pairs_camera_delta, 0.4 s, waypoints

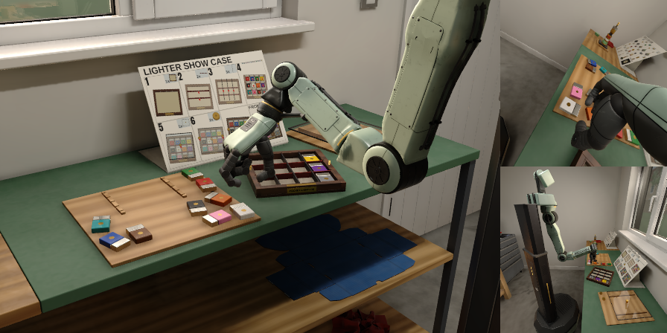R -3 42 1317, 3 93 37, -89 19 -40, 24, tips 22 26 129, 22 86 130, 8 52 90, -14 48 80. Base. Camera 629, 1 -92 -40

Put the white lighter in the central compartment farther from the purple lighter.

position x=-24 y=+32 z=-8 rotation rx=-2.0 ry=-1.7 rz=-1.1 grip=-1 index index_x=+0 index_y=+0 index_z=+0 middle middle_x=+0 middle_y=+0 middle_z=-1 ring ring_x=+0 ring_y=+0 ring_z=+0 | base forward=+0 left=+0 turn_left=+0.0
